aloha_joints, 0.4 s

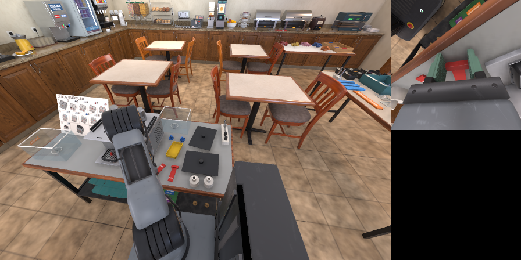R joints 57 45 121 0 14 59, 259 -309 754, 1 0 -100, 90 -44 1, 45. Torso joints 497. Base. Head -83 43. Camera -50 84 1530, 9 -73 -68, -99 -12 0
[0.998, 0.780, 2.104, 0.008, 0.250, 1.025, 0.48, 0.497, 0.000, 0.000, 0.000, -1.451, 0.750]

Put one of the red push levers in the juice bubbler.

[0.999, 0.709, 2.130, 0.006, 0.297, 1.026, 0.37, 0.497, 0.000, 0.000, 0.000, -1.451, 0.750]
